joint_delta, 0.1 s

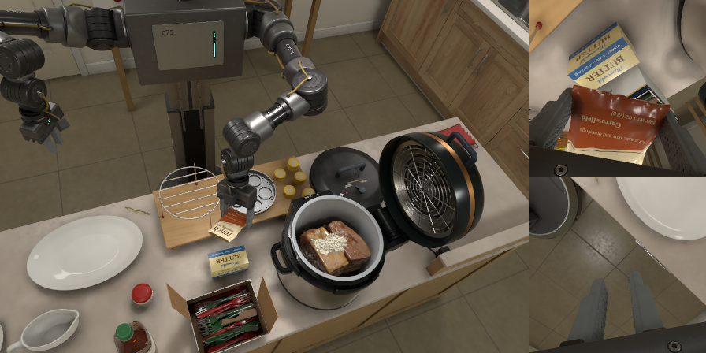R joints 145 64 -132 132 -83 22 89, 368 -423 351, 0 0 -100, 89 -46 0, 22. L joints 95 9 -103 84 -69 -17 119, 634 54 220, 41 -6 -91, 66 71 25, 79. Torso joints 931. Base. Camera 1152 -90 1245, -52 21 -82, 24 97 10

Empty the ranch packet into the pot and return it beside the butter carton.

R504502500499497504497500 L448468481331531605456496 T497 B500500500
